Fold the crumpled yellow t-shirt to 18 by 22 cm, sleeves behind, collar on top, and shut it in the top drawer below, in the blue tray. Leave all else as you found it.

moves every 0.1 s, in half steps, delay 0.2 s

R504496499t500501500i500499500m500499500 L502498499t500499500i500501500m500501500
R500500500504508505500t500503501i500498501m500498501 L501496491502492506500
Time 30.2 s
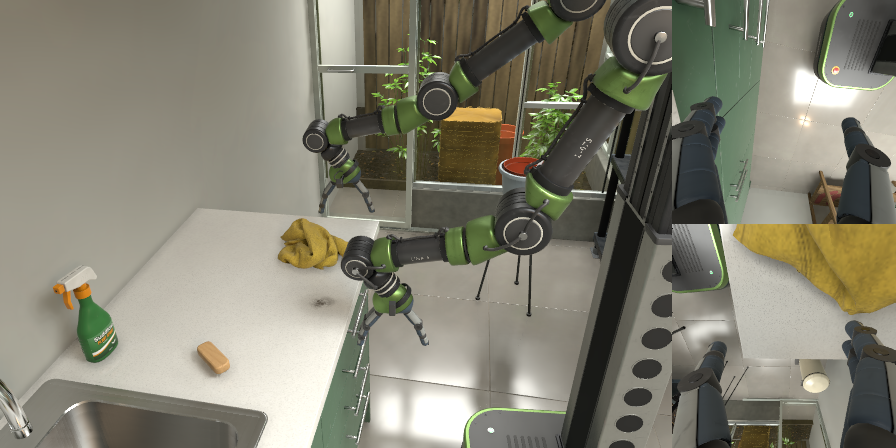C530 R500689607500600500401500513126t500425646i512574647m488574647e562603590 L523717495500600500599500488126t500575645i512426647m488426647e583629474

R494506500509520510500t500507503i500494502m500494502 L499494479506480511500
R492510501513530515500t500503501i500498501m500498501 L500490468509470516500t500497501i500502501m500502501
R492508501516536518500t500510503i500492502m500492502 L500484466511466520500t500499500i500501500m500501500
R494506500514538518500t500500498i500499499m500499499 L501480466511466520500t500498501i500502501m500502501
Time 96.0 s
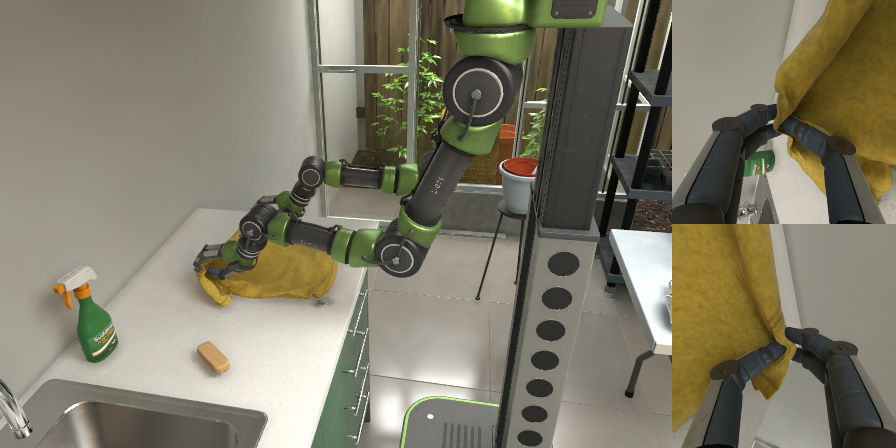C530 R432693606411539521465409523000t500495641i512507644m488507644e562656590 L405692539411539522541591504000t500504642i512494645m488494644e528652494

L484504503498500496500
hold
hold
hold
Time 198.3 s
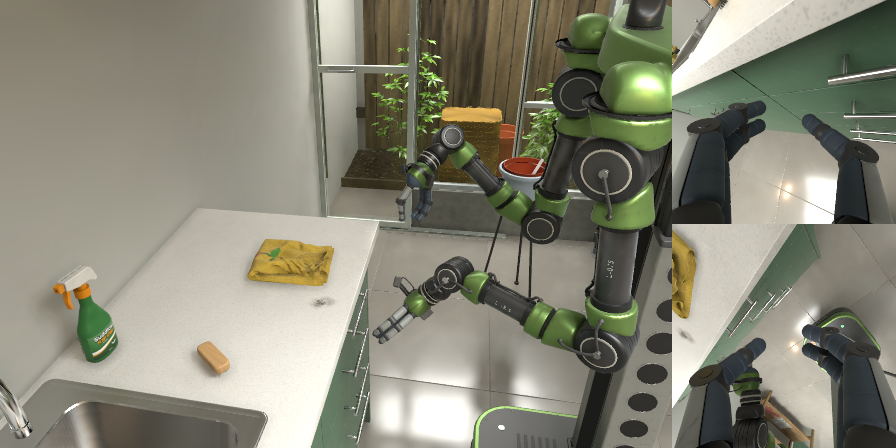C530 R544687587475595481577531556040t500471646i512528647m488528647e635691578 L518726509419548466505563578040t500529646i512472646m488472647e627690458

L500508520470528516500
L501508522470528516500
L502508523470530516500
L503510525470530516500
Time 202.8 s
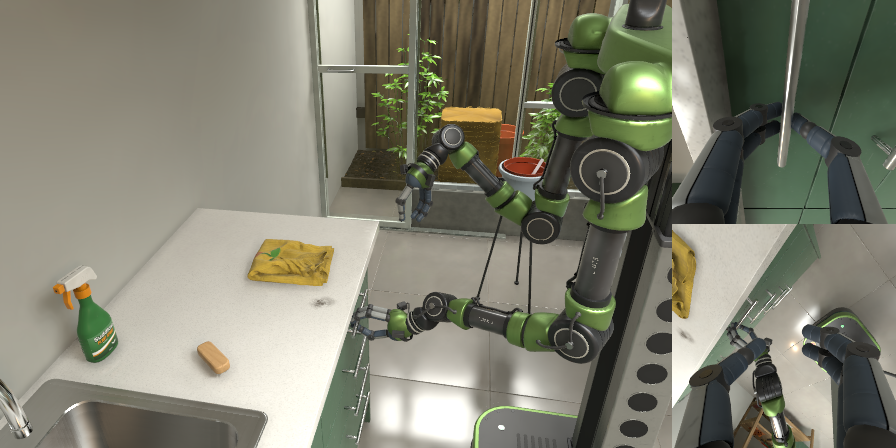C530 R544687587475595481577531556040t500471646i512528647m488528647e635691578 L503737535403504524504600499004t500513646i512492647m488491647e617691466

Lt500481491i500513493m500511494
Lt500471484i500520488m500519489
Lt500470482i500522487m500521488
L505496497t500474484
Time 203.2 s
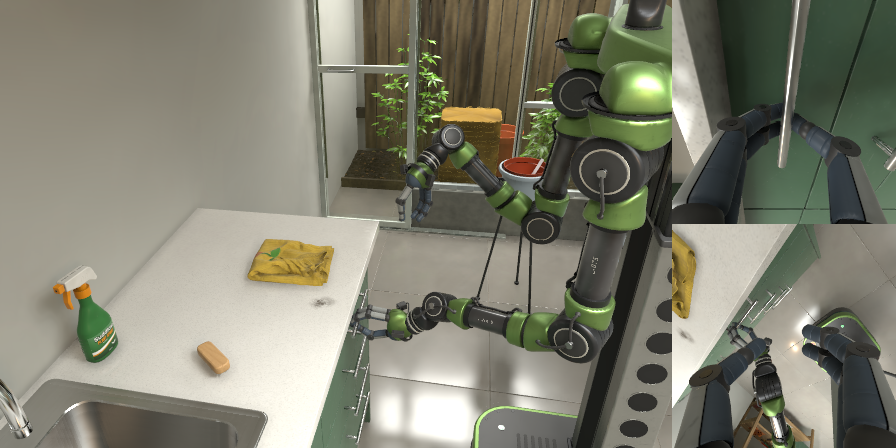C530 R544687587475595481577531556040t500471646i512528647m488528647e635691578 L503737535403504523504600499000t500510644i512496646m488496645e617691466

hold
hold
L514496496t500476485
L518496496
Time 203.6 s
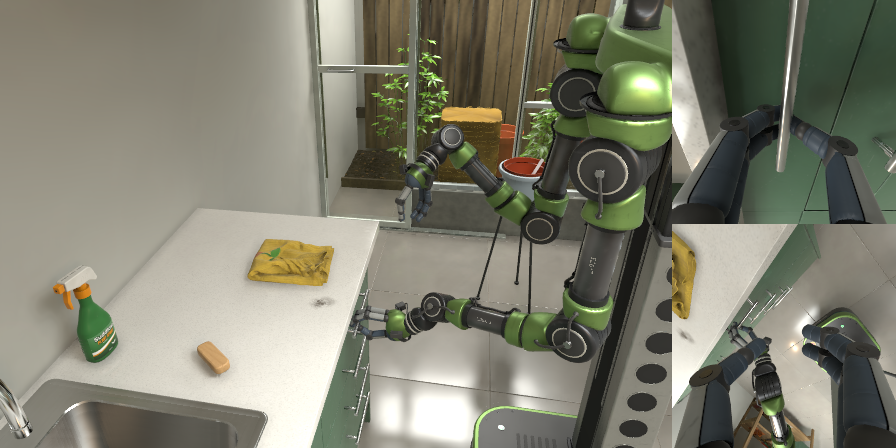C530 R544687587475595481577531556040t500471646i512528647m488528647e635691578 L502737535403504523504600499000t500506642i512500644m488500643e617691466

L523496494
L526496495
L526498495
L525498493
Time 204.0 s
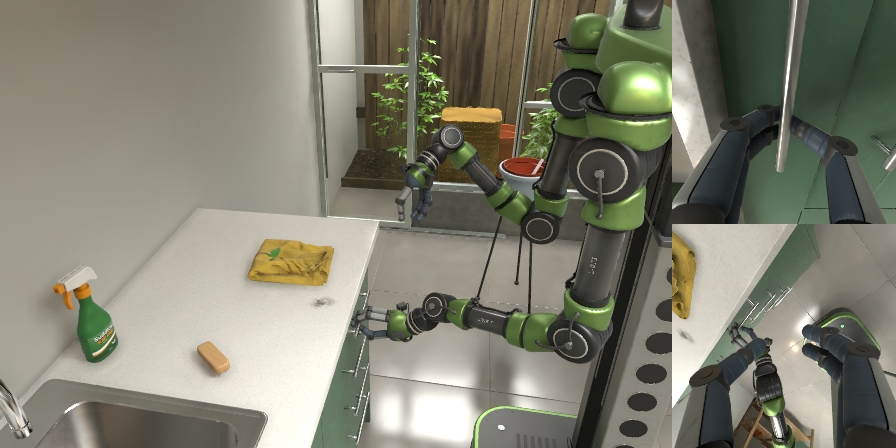C530 R544687587475595481577531556040t500471646i512528647m488528647e635691578 L503738534403504523504600499000t500506642i512500644m488500643e617691466

L533498491499500498500
L543498489500500496500
L551496487500500496500t500477486
L556496488499500494500t500477485
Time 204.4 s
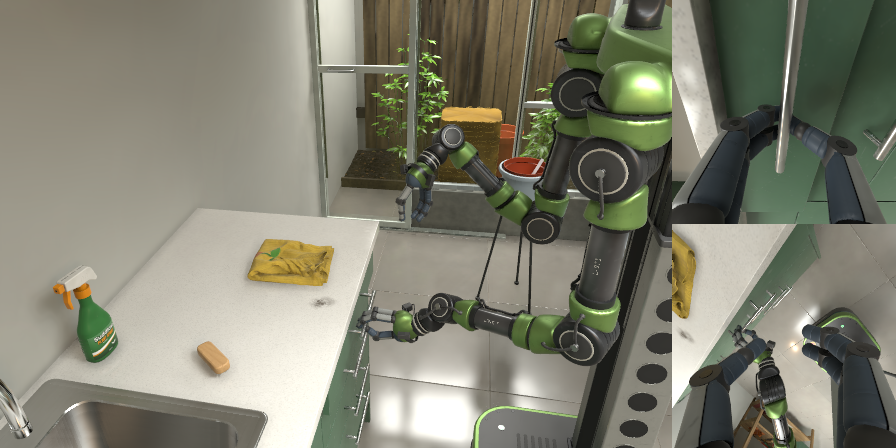C530 R544687587475595481577531556040t500471646i512528647m488528647e635691578 L507738533403504523504600499000t500505642i512501644m488500643e619691464

L556496488497500495500
L556496488497500495500
L555496486498500496500
L553496487499500494500
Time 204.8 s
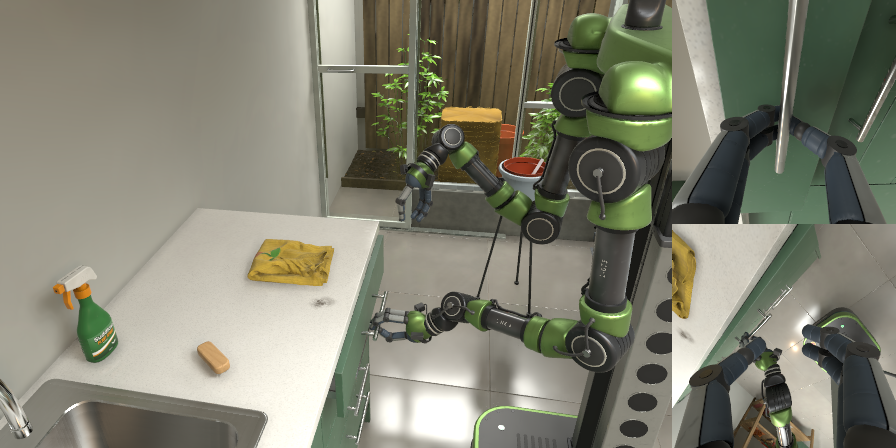C530 R544687587475595481577531556040t500471646i512528647m488528647e635691578 L516738531403508523508600498000t500504642i512501644m488500643e624690458

L556496488498500492500
L558496487498500490500
L560496486497500488500
L558496487497500488500
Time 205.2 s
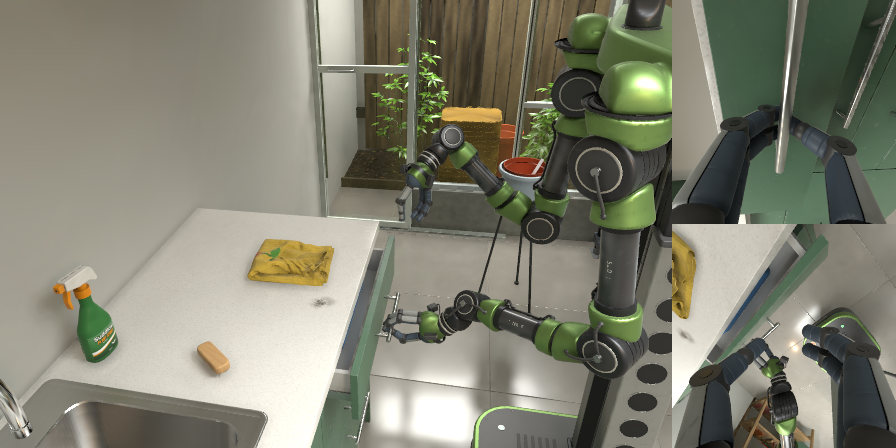C530 R544687587475595481577531556040t500471646i512528647m488528647e635691578 L524738529403512523512599497000t500504642i512501643m488500643e627689453

L558496487497500488500
L558496487497502488500m500515491
L558496487499500487500
L559496484499500487500
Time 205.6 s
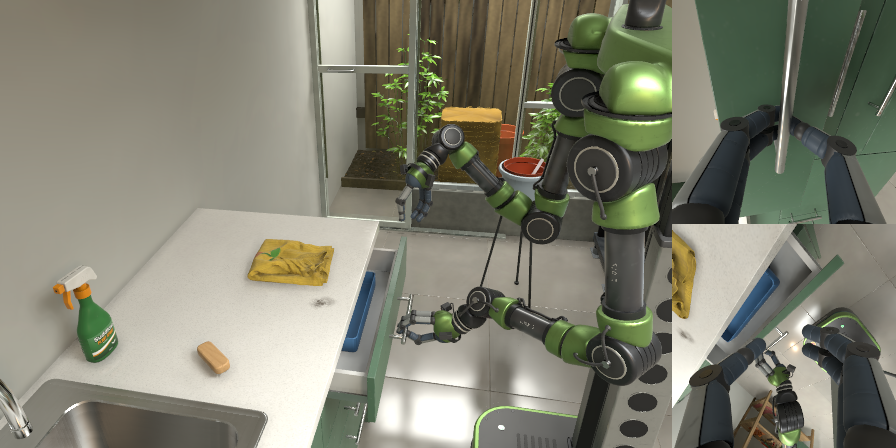C530 R544687587475595481577531556040t500471646i512528647m488528647e635691578 L534738527404519522519598495000t500504642i512501643m488501643e630688447

L560496486496500486500
L559496484496500486500
L558494487496500486500
L557496485497500488500
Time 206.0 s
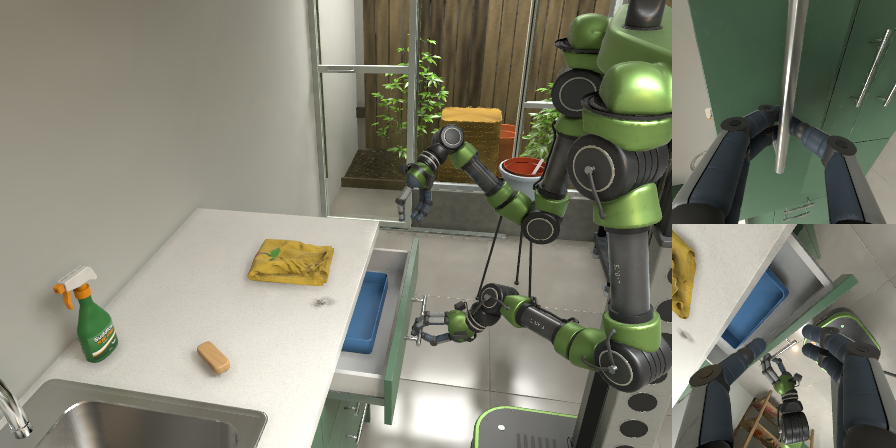C530 R544687587475595481577531556040t500471646i512528647m488528647e635691578 L543738525406527522526596494000t500504642i512501643m488501643e631686441

L558496487497500488500
L557496485499500487500
L559494484498500486500
L555494486497500488500
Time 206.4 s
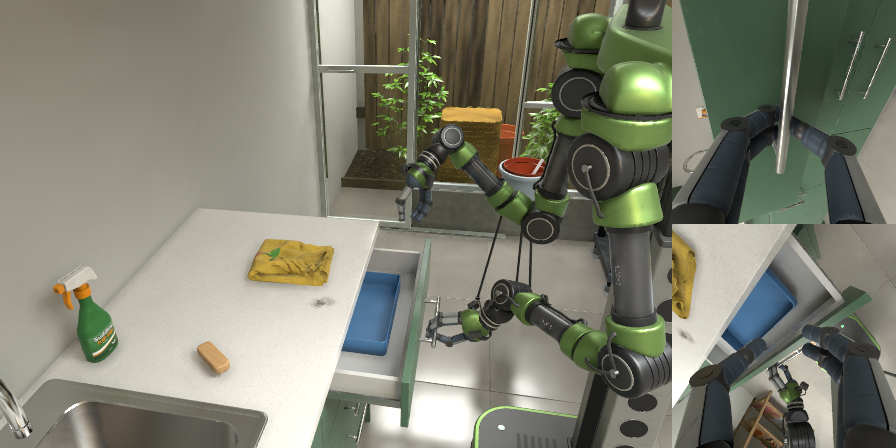C530 R544687587475595481577531556040t500471646i512528647m488528647e635691578 L552739523409534521533594492000t500504642i512501643m488501643e630685435

L542496490
L523494494498502496500
hold
hold
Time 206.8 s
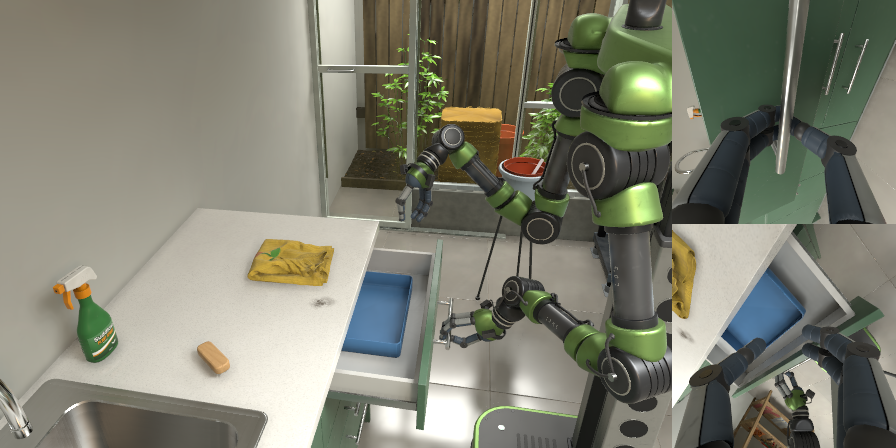C530 R544687587475595481577531556040t500471646i512528647m488528647e635691578 L560739521411540521539592491000t500504642i512501643m488501643e627683430

hold
L517496494499500494500
L533496491499500487500
L545494488497500484500
L550494488496500482500
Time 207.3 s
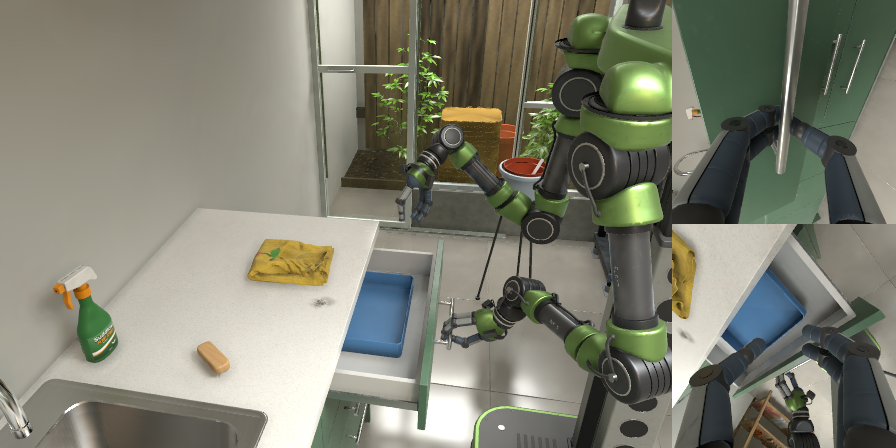C530 R544687587475595481577531556040t500471646i512528647m488528647e635691578 L560739521411541521540591490000t500504642i512501643m488501643e627683430

L550494488494500483500
L547494487494500483500
L547494487497500484500
L545494488497500484500
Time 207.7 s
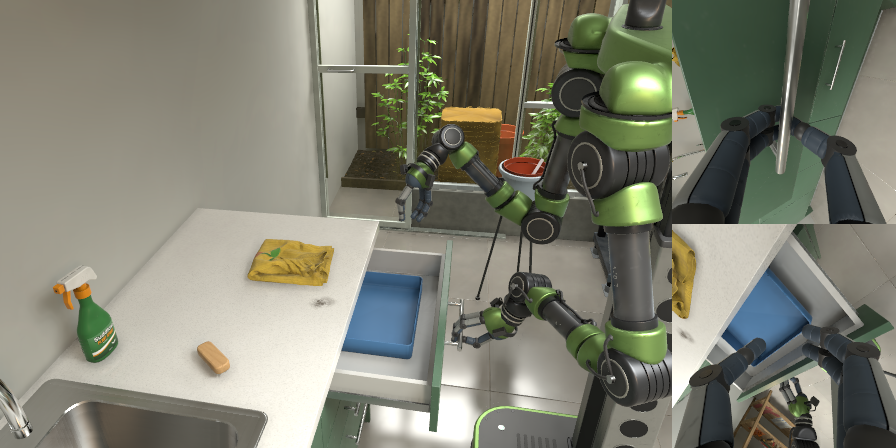C530 R544687587475595481577531556040t500471646i512528647m488528647e635691578 L567739519416550520549587488000t500504642i512501643m488501643e626682427

L545494488497500484500
L545494488495500485500
L545494488496500486500
L543494489496500486500
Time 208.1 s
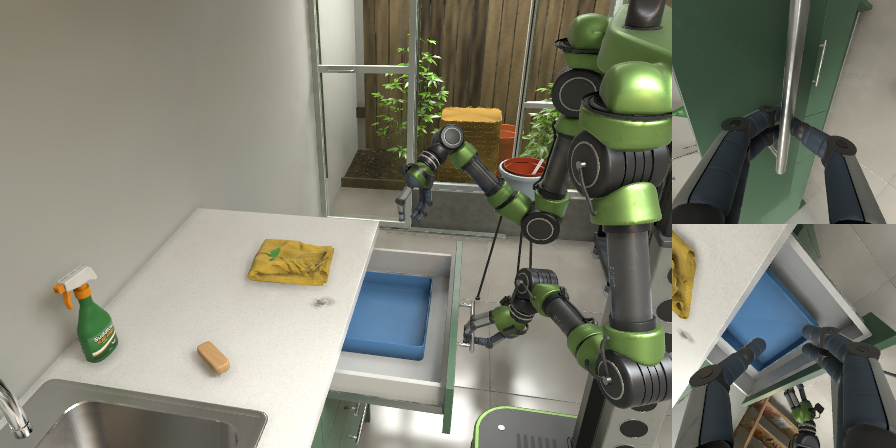C530 R544687587475595481577531556040t500471646i512528647m488528647e635691578 L574739517421558519557581486000t500504642i512502643m488501643e623681425

L543494489498500486500
L542494490498500486500
L532494492
hold
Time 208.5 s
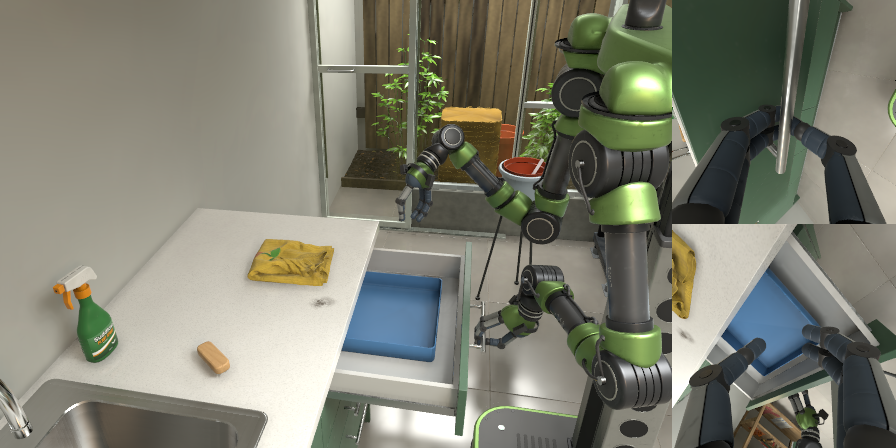C530 R544687587475595481577531556040t500471646i512528647m488528647e635691578 L581739516426565518563576485000t500504642i512502643m488501643e621680423

hold
hold
hold
L512492497498500496500
L517492494
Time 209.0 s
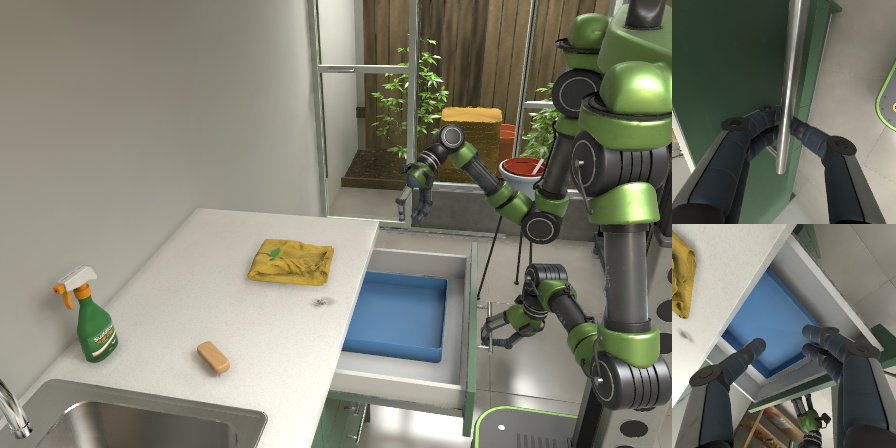C530 R544687587475595481577531556040t500471646i512528647m488528647e635691578 L585740515429568517566573484000t500504642i512502643m488501643e620680423

L522492494499500494500
L523492494499500494500
L523492494499500494500
L523492494499500494500
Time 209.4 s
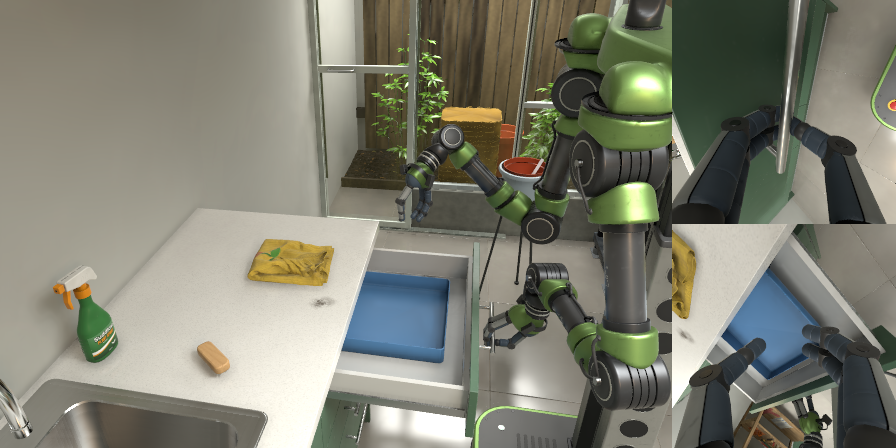C530 R544687587475595481577531556040t500471646i512528647m488528647e635691578 L586740514430570517568572484000t500504642i512502643m488501643e619680422

L520492495
hold
hold
hold
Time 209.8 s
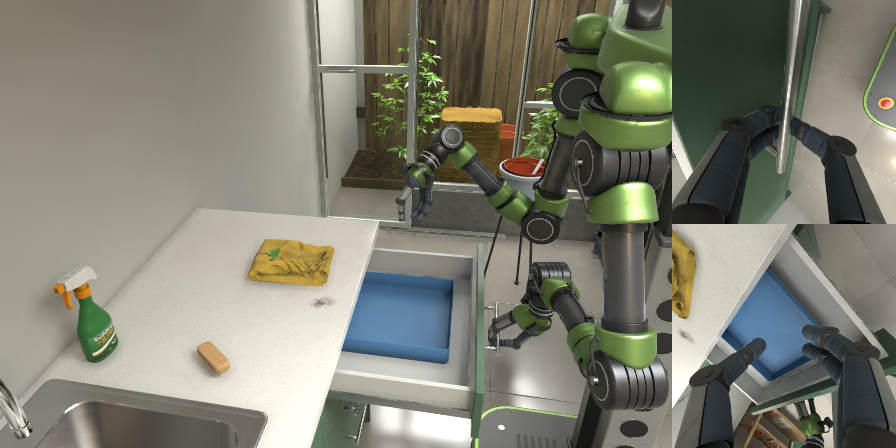C530 R544687587475595481577531556040t500471646i512528647m488528647e635691578 L589740514432572516570570484000t500504642i512502643m488501643e618680422

L512492497499500498500
L518492496498500496500
L523492494497500495500
L525492493499502494500
L525492493499502494500
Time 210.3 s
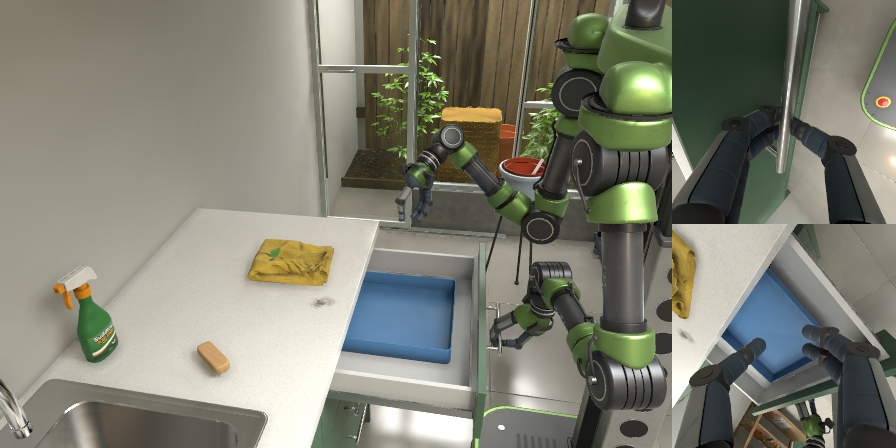C530 R544687587475595481577531556040t500471646i512528647m488528647e635691578 L591740514433573516571569483000t500504642i512502643m488501643e617680422

L523492494499500494500
hold
hold
hold
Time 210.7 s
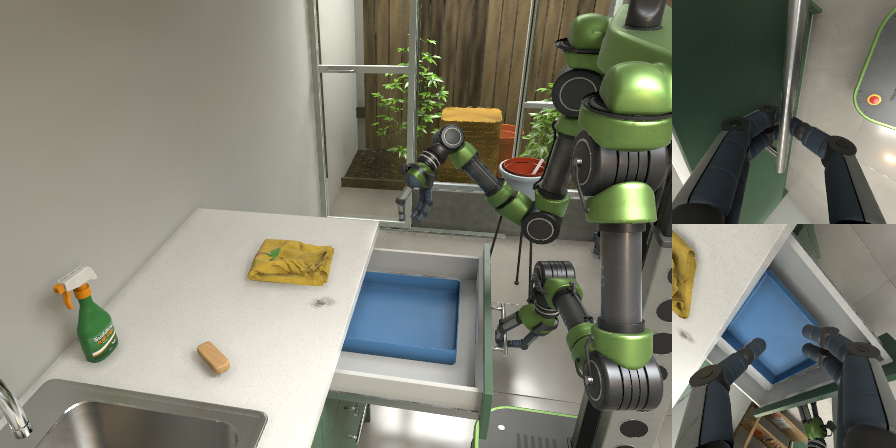C530 R544687587475595481577531556040t500471646i512528647m488528647e635691578 L594740513436575515573566483000t500504642i512501643m488501643e615679421

hold
L512492497499500498500
L520492495498500496500
L524492495499500494500
L526492495499500494500
L523492494499500494500
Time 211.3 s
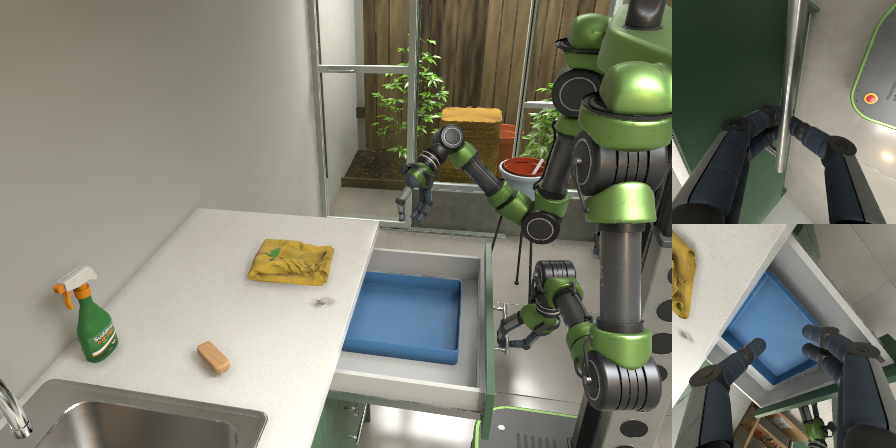C530 R544687587475595481577531556040t500471646i512528647m488528647e635691578 L595740512437576515574565482000t500504642i512501643m488501643e614679421

L523492494499500494500
hold
L512492497
hold
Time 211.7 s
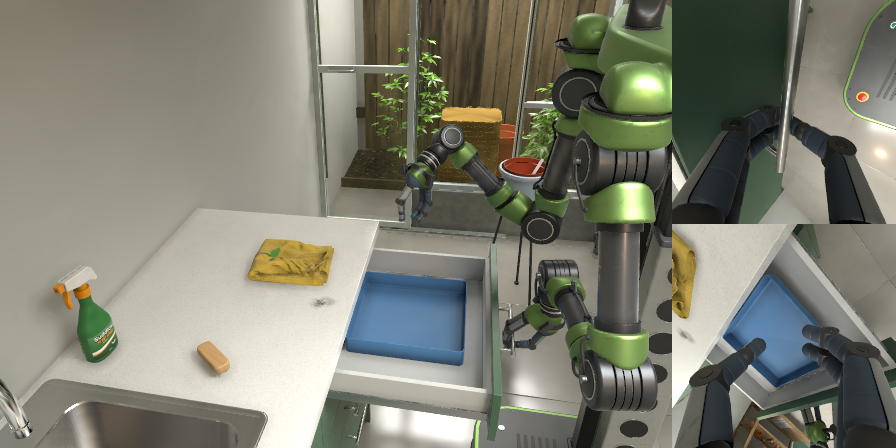C530 R544687587475595481577531556040t500471646i512528647m488528647e635691578 L598740512439578514576562482000t500504642i512501643m488501643e613679421

hold
Lt500491496i500503498m500503498
Lt500505503i500492503m500493503
Lt500514503i500483503m500484503
Lt500522502i500477502m500477502
Lt500522501i500479501m500479502
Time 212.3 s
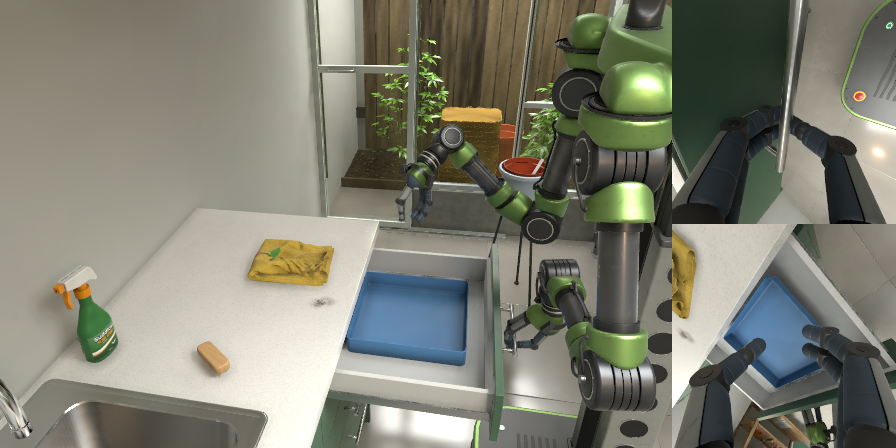C530 R544687587475595481577531556040t500471646i512528647m488528647e635691578 L599740511440579514577562482000t500506643i512499644m488499644e612679421

Lt500511501
Lt500503500
Lm500495500
Li500495501
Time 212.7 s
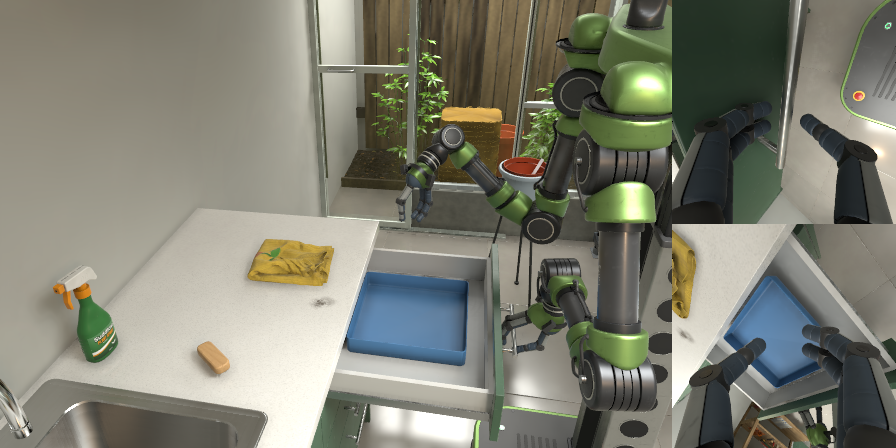C530 R544687587475595481577531556040t500471646i512528647m488528647e635691578 L600739511440579514577562482033t500528645i512478646m488478646e612679421

Li500495501m500495500
Li500495501m500495501
Li500494501m500494501
hold
Li500494501m500494501
L504492500i500494501m500494501
L516476497m500494501
L526464495
